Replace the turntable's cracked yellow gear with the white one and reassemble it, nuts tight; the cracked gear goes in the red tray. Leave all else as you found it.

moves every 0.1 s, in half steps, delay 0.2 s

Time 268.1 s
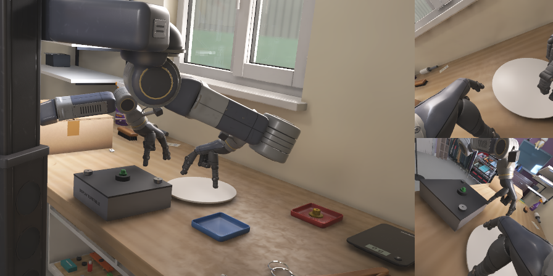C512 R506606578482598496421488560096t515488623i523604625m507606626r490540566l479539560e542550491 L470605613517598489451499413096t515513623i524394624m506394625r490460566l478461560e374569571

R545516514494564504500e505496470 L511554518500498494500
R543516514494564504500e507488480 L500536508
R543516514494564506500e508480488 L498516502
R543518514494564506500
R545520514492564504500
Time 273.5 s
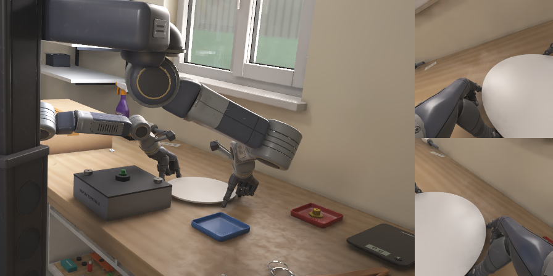C512 R532625591478597512549500587072t515488623i515605624m506543575r490540566l479539560e542552487 L482625619523597488452500412070t515513623i515398625m506456575r490460566l478461560e385570568

R480500509t504501501i502500500 L514500489t502499501
R482498507t505502501 L512500488t504498501i503495499
R484494505t507503502i504499501 L510496488t506497501i505495499
R484484505t508504502i505500501 L508484488t508497501
R480466503502496502500t509504502i506499501 L506466488t509497502i506499500
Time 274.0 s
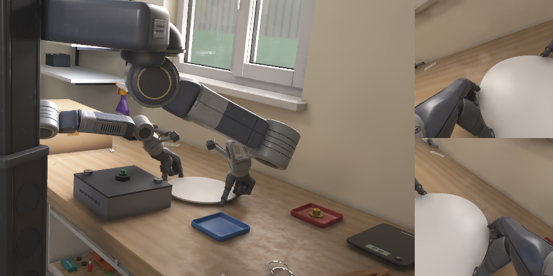C512 R531625592479597512549500587074t510485621i512606623m506543575r490540566l479539560e542553488 L484625618522597488453500412074t510514622i512395623m506456575r490460566l478461560e387569569

R472444499502494502500t510504502 L497442482500500496500t510497502i507501501
R460430492t510503502i507497502e514464497 L483428473500498496500i507502502
R443428484500492502500t510504502 L467426463502498498500t511498501i507503502
R431432479500490502500t511505502i507498502 L456430454502498498500t511498501e452506498
R423438475500492502500t511505502i507497502 L448438450500498498500t512498501i507504502
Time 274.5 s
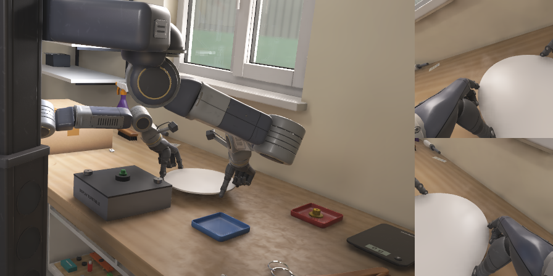C512 R529615591479597512548500588073t511486622i513607623m506543575r490540566l479539560e544548486 L481615616523597488454500411073t511512623i513391622m506456575r490460566l478461560e383569570

R417444471500492502500t512504502i507496502 L442446446498498498500i507504502
R411452466502490502500 L438452442498498498500t512498501i507505503
R409456464502490502500t513504502i506495503 L436456441498498498500i507505503
R407460464500492504500t513504502e502494510 L434462439498498500500t513497502i507506503e451518474
R407466464500492504500t513505502i506494503e501494516 L434468437500498500500e451516470
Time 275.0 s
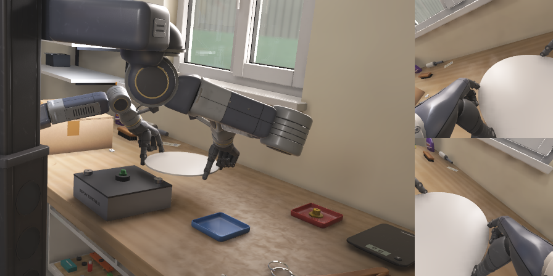C512 R513600583479597511544500590073t513487623i515607623m506543575r490540566l479539560e546543482 L464600606524597490459501409074t513513623i514392622m506456575r490460566l478461560e367574565

R403472464502490502500t514506502e497502522 L434472437500498498500i507506503e453520462
R401476462502490502500t515506502e495508528 L432478437498498498500t514494502
R401480460500492504500i507495502 L430484437498500500500
R402488458500492504500t516506502 L432492437498500500500t514493502
R405502460500490502500t516507502 L436504437498498500500i507506503
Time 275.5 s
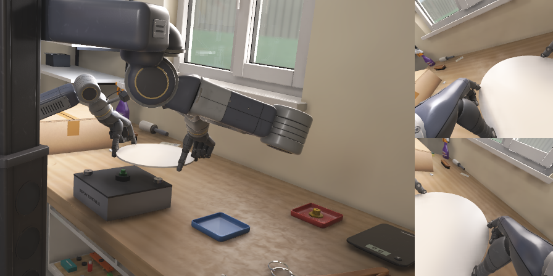C512 R493593572478597510539500592073t513487622i515607623m506543575r490540566l479539560e546543483 L442592593525597492465501406075t513515622i515393623m506456575r490460566l478461560e352580554

R413514465 L442516442t513493503i507507503e466526409
R435522475502494504500t517507502i507494502 L466524457498500498500e473516425
R456526488502494504500 L489528470t512492503e486508449
R472520495t517508502 L505522478t513491503i507508503e495504474
R478510499 L513512484t513491503
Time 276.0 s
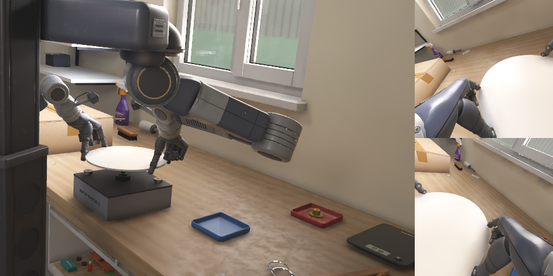C512 R475595563477597508535500594073t513487622i515606623m506543575r490540566l479539560e543550489 L423595581525597493469501405075t513515622i515393623m506456575r490460566l478461560e342587531

hold
R480498499t517509502i506495502 Lt513490503
Li508508503
Rt516509503i506493503 L517498485
Ri506491503 Lt513489503
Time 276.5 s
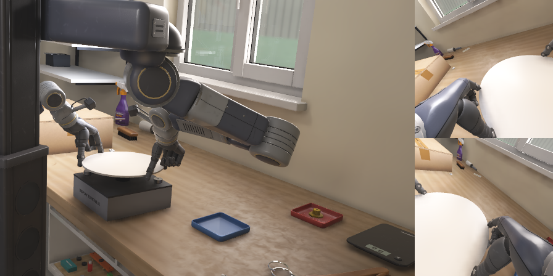C512 R473598562477597508534500594072t514487622i515605623m506543575r490540566l479539560e542552489 L422598580524597493469501405074t513514622i515394623m506456575r490460566l478461560e340587527

Rt515510503i506489504
Ri506489503 Lt512488504
Rt516511503i506488503
Ri506488503 Lt512487504
Rt516512503i506488503
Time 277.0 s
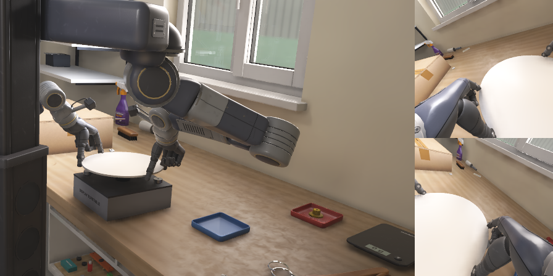C512 R473598562477597508534500594072t514486622i515603624m506543575r490540566l479539560e542552489 L422598580524597493469501405074t512514622i515395624m506456575r490460566l478461560e340587527

Lt513486504
R482496499t516513504 L519498485t514486504
R482496497t516514504 L519498483
R482498497t516514504 L519498483t514486504i508508503
Rt516515504 L517500485
R480500499 L517502485
R480504499t516515504 L517504485t514485504
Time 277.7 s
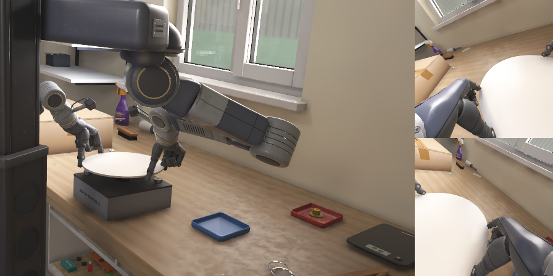C512 R474598562477597508534500594072t514486622i515602624m506543575r490540566l479539560e542552488 L422598580524597493469500405073t512513622i515394624m506456575r490460566l478461560e340587527

R480504499t516515504 L519506485i508508503
R480502499t516516504 L517504487
R480500501 L517502487
Rt517516504
Rt517517504 Lt514485504
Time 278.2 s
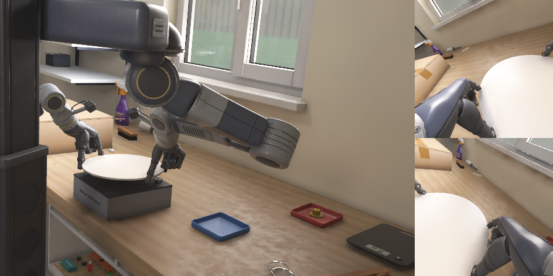C512 R474600562477597508534500594071t514486622i515603624m506543575r490540566l479539560e542552488 L422600580524597493469500405072t513513623i515394624m506456575r490460566l478461560e339587526

Lt514484504
Li508509503
Rt517517504
Lt514485504
Rt517518504
Li508508503
hold
Li508507502
R480498501e497500516 L519500487
R480500501t517518504 L519502487
R480502503 L519504487i507506502
R480502501t517519504 L517504487
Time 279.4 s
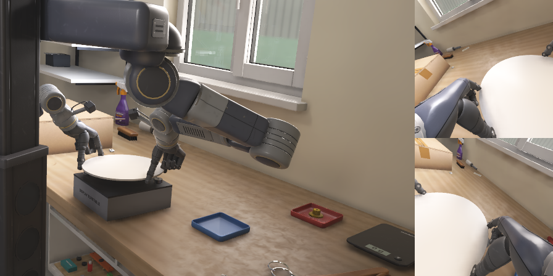C512 R474600562477597508534500594071t515487623i515603624m506543575r490540566l479539560e542552488 L422601580524597492469500405073t513513623i516394624m506456575r490460566l478461560e339587526

R486500499t518519504 L512500488i507505502
R492498498 L506498490
R498496496i505489503 L498498494i507504502
R504496494 L494498496i506504501
R508494494t512516503 L490494498
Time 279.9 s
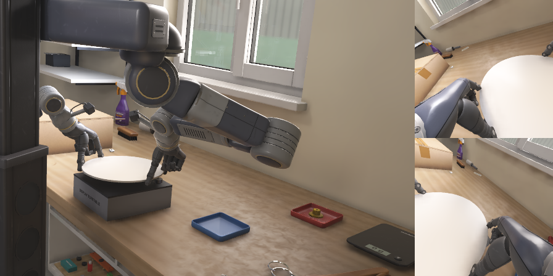C512 R474602561477597508533500594069t517488623i517602624m506543575r490540566l479539560e542552487 L422602580525597492469500405072t514512623i517394624m506456575r490460566l478461560e338587525

R510488494t509513502i502492502 L488488500t508491502i504502500
R508468496t505509501 L488468504t505493501
R506444498t502504501i500497501 L490444504t501497500i501496498
R506426498t499498500i496505499e514452513 L492428502t499501500i495494498
R502420498t494493499i495512497 L496422500t495506499i493494498
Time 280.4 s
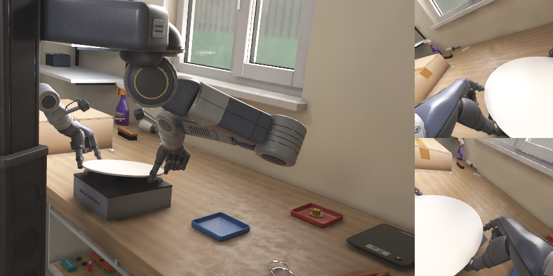C512 R477598560476597508532500595051t527501626i521592627m506543575r490540566l479539560e544548482 L418599580525596491467500406058t524502626i523401626m506456575r490460566l478461560e335585525

R500446498t489488497i496512497 L498446498t492509498
Rt490489497 L498478498t493508497i497498499
Ri499503499 L498496498
hold
R500498498t499498499 Lt499501500
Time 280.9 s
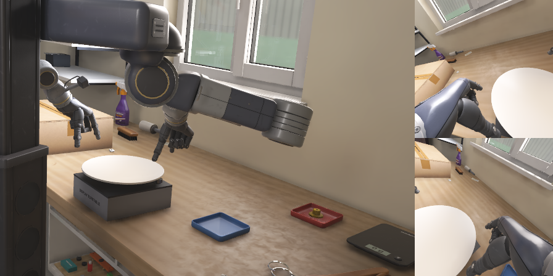C512 R478584560476597508533500594067t518491624i516603625m506543575r490540566l479539560e547540485 L417584581525596491467500406069t517510624i516395624m506456575r490460566l478461560e338582537

hold
hold
hold
hold
R498500498
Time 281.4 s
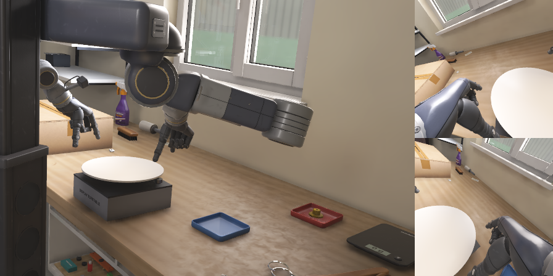C512 R478584560476597508533500594072t516488623i515606624m506543575r490540566l479539560e547540485 L417584581525596492467500406072t515512623i515394624m506456575r490460566l478461560e338582537

hold
hold
hold
hold
hold
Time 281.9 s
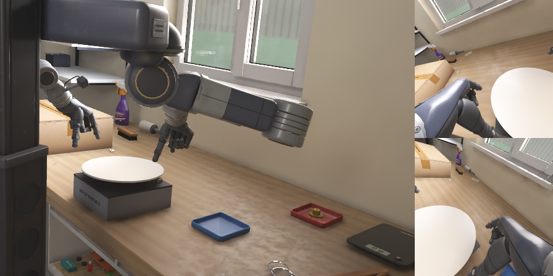C512 R478584560476597508533500594072t516487623i515606624m506543575r490540566l479539560e547540485 L417584581525596492467500406072t515512623i515394624m506456575r490460566l478461560e338582537

hold
hold
hold
hold
hold
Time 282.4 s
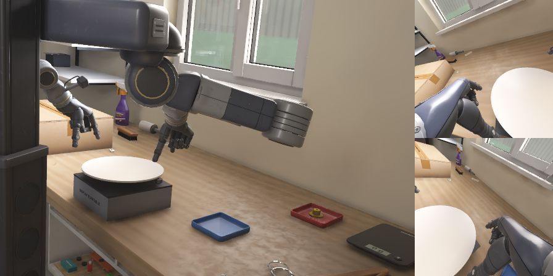C512 R478584560476597508533500594072t516487623i515606624m506543575r490540566l479539560e547540485 L417584581525596492467500406072t515512623i515394624m506456575r490460566l478461560e338582537

done
